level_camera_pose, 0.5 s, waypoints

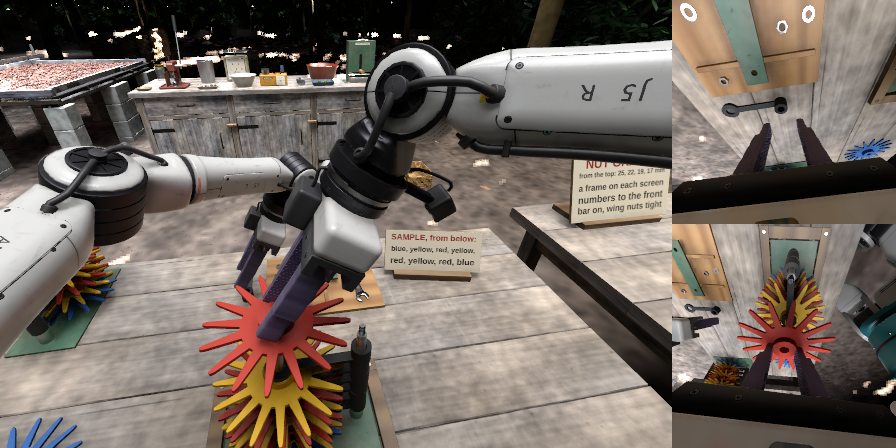R -69 274 236, -50 87 -3, 5 0 -100, 38. L -199 457 495, -49 87 -9, 16 0 -99, 46. Base. Camera 531, 0 55 83, 100 0 0
R483568309450587497505500400038 L450614374451587491516500401046 B500500500

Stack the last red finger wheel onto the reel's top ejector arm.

R481569308450587496508500400030
